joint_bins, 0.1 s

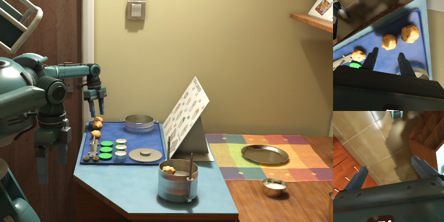R joints 121 68 -101 128 -70 96 -120, 332 -259 275, 1 1 -100, 0 100 1, 110. L joints 113 121 -109 66 88 -85 -77, 123 740 87, 15 -7 -99, 41 91 0, 50. Torso joints 379. Base. Camera 786 -1288 797, -15 94 -31, 98 18 5

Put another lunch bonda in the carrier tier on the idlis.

128 128 128 128 128 128 128 255 128 128 128 128 128 128 128 116 128 128 128 128
